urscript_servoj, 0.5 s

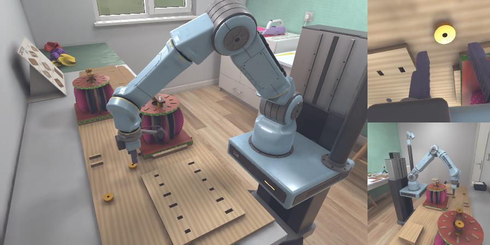R joints -13 42 -32 101 15 54 -48, 575 -83 68, 0 0 -100, 1 -100 0, 42. Torso joints 447. Base. Camera 677 475 540, -38 -76 -53, -89 45 0
servoj([-0.2245, 0.7289, -0.5658, 1.7570, 0.2623, 0.9444, -0.8443])
rq_move(106)
set_torso([0.447])
set_base([0.000, 0.000, 0.0000])

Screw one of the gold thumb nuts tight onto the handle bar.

servoj([-0.2152, 0.7468, -0.5545, 1.7577, 0.2792, 0.9226, -0.8456])
